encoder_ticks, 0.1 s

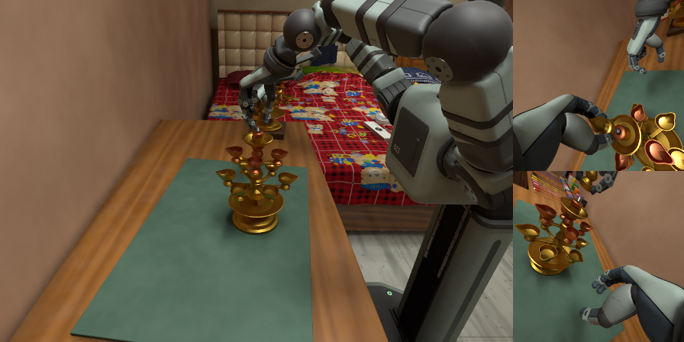R joints 149 49 45 112 40 -23 -49, 481 -178 208, -9 12 -99, 84 55 -1, 35, tips 13 16 104, 20 63 105, 5 63 105, -8 34 55. L joints 143 20 72 94 60 -23 -35, 491 19 305, -2 -1 -100, -87 49 1, 20, tips 12 -22 104, 20 -55 106, 5 -54 105, -9 -36 47. Torso joints 619. Base. Camera 508 693 547, -2 -87 -50, -100 1 2
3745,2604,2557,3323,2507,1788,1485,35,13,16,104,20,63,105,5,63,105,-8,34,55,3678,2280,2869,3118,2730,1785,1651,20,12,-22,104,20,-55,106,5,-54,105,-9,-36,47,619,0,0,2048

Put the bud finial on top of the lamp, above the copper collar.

3746,2603,2557,3322,2507,1787,1486,35,13,15,104,20,62,105,5,63,106,-8,34,55,3664,2299,2878,3133,2721,1797,1660,5,14,-38,99,19,-46,103,5,-48,102,-9,-36,47,618,0,0,2048
